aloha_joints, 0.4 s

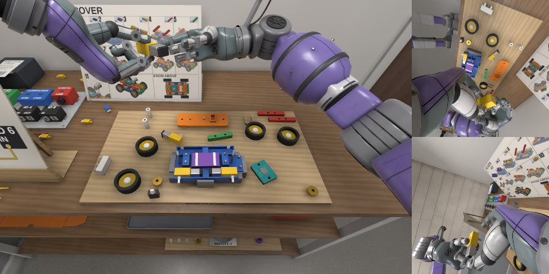R joints 96 19 -54 62 140 -71 34, 541 66 1093, -72 67 19, 60 74 -32, 52, tips 15 1 124, 15 92 125, 7 44 75, -10 41 66. L joints 142 65 -96 123 108 -52 -154, 506 105 1101, 72 -67 -20, 38 14 91, 4, tips 13 -34 124, 18 -61 125, 6 -45 63, -10 -43 56. Torso joints 380. Base. Head 0 50. Camera 179 0 1255, 64 0 -77, 0 -100 0
[2.481, 1.141, -1.673, 2.138, 1.890, -0.913, -2.687, 0.04, 0.013, -0.034, 0.124, 0.018, -0.061, 0.125, 0.006, -0.045, 0.063, -0.010, -0.043, 0.056, 1.675, 0.334, -0.940, 1.079, 2.446, -1.248, 0.597, 0.54, 0.015, 0.001, 0.124, 0.015, 0.092, 0.125, 0.007, 0.044, 0.075, -0.010, 0.041, 0.066, 0.380, 0.000, 0.000, 0.000, 0.001, 0.874]

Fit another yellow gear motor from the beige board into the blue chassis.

[2.481, 1.142, -1.673, 2.139, 1.890, -0.913, -2.687, 0.00, 0.019, -0.061, 0.113, 0.020, -0.034, 0.112, 0.006, -0.045, 0.063, -0.010, -0.044, 0.056, 1.595, 0.312, -0.877, 1.173, 2.437, -1.168, 0.453, 0.45, 0.015, 0.007, 0.124, 0.015, 0.086, 0.125, 0.007, 0.044, 0.074, -0.010, 0.041, 0.065, 0.380, 0.000, 0.000, 0.000, 0.001, 0.873]
